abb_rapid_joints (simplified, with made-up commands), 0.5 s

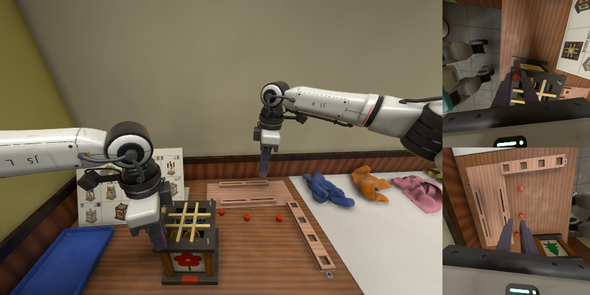R joints 106 42 -101 78 -78 92 -28, 540 -281 1027, 0 0 -100, -89 46 0, 18. L joints 108 22 -102 103 -75 82 -10, 412 55 993, 0 0 -100, 100 3 0, 24. Torso joints 380. Base. Camera 157 -25 1375, 83 -23 -50, -27 -96 0
T_ROB_R: MoveAbsJ [106.4,42.4,-101.4,78.2,-78.1,92.3,-28.1], v10, fine, tool0;
T_ROB_R: g_MoveTo 17.6;
T_ROB_L: MoveAbsJ [107.9,22.5,-102.2,103.3,-74.9,81.6,-10.1], v10, fine, tool0;
T_ROB_L: g_MoveTo 23.5;
Set_torso [380.5];
Set_base [0.0,0.0,0.0];

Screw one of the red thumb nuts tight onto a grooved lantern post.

T_ROB_L: MoveAbsJ [107.8,22.5,-102.0,103.4,-75.1,81.8,-12.6], v10, fine, tool0;
T_ROB_L: g_MoveTo 17.3;
Set_base [0.2,0.0,0.0];
